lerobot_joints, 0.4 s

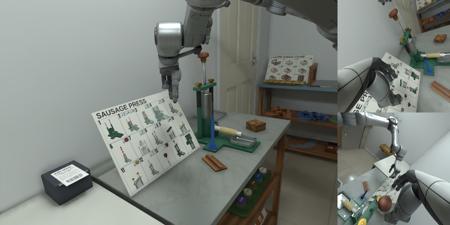R joints 107 46 -75 78 137 -71 -43, 650 -7 1209, 1 4 -100, -15 99 4, 70, tips 12 8 134, 26 95 136, 7 94 135, -11 44 72. L joints 100 88 -104 122 98 -35 5, 593 302 1022, -1 0 -100, -70 71 1, 45, tips 14 -20 134, 26 -82 136, 6 -81 135, -10 -43 71. Torso joints 693. Base. Camera 108 899 1202, 63 -72 -30, -77 -64 -7
{"right_j1.pos": 107.3, "right_j2.pos": 46.1, "right_j3.pos": -74.8, "right_j4.pos": 78.2, "right_j5.pos": 136.9, "right_j6.pos": -71.3, "right_j7.pos": -43.4, "right_grip.pos": 68, "right_thumb_x.pos": 11.6, "right_thumb_y.pos": 7.8, "right_thumb_z.pos": 134.1, "right_index_x.pos": 25.6, "right_index_y.pos": 94.5, "right_index_z.pos": 135.6, "right_middle_x.pos": 6.6, "right_middle_y.pos": 94.3, "right_middle_z.pos": 135.2, "right_ring_x.pos": -11.1, "right_ring_y.pos": 43.6, "right_ring_z.pos": 71.7, "left_j1.pos": 99.6, "left_j2.pos": 88.3, "left_j3.pos": -103.6, "left_j4.pos": 122.5, "left_j5.pos": 98.4, "left_j6.pos": -34.6, "left_j7.pos": 5.1, "left_grip.pos": 43, "left_thumb_x.pos": 13.6, "left_thumb_y.pos": -20.1, "left_thumb_z.pos": 133.6, "left_index_x.pos": 26.0, "left_index_y.pos": -81.7, "left_index_z.pos": 135.7, "left_middle_x.pos": 6.3, "left_middle_y.pos": -80.9, "left_middle_z.pos": 135.5, "left_ring_x.pos": -10.5, "left_ring_y.pos": -43.5, "left_ring_z.pos": 71.3, "t1.pos": 692.5, "forward.pos": 0.0, "left.pos": 0.0, "turn_left.pos": 0.0}

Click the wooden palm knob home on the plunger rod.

{"right_j1.pos": 106.9, "right_j2.pos": 43.5, "right_j3.pos": -76.8, "right_j4.pos": 75.0, "right_j5.pos": 137.8, "right_j6.pos": -72.2, "right_j7.pos": -42.1, "right_grip.pos": 68, "right_thumb_x.pos": 11.3, "right_thumb_y.pos": 7.7, "right_thumb_z.pos": 133.7, "right_index_x.pos": 25.6, "right_index_y.pos": 94.0, "right_index_z.pos": 135.4, "right_middle_x.pos": 6.6, "right_middle_y.pos": 94.1, "right_middle_z.pos": 135.2, "right_ring_x.pos": -11.1, "right_ring_y.pos": 42.9, "right_ring_z.pos": 71.2, "left_j1.pos": 99.5, "left_j2.pos": 88.3, "left_j3.pos": -103.6, "left_j4.pos": 122.5, "left_j5.pos": 98.3, "left_j6.pos": -34.6, "left_j7.pos": 5.1, "left_grip.pos": 43, "left_thumb_x.pos": 13.9, "left_thumb_y.pos": -20.2, "left_thumb_z.pos": 133.7, "left_index_x.pos": 26.0, "left_index_y.pos": -81.7, "left_index_z.pos": 135.7, "left_middle_x.pos": 6.2, "left_middle_y.pos": -80.7, "left_middle_z.pos": 135.3, "left_ring_x.pos": -10.4, "left_ring_y.pos": -43.5, "left_ring_z.pos": 71.4, "t1.pos": 693.0, "forward.pos": 0.0, "left.pos": 0.0, "turn_left.pos": 0.0}
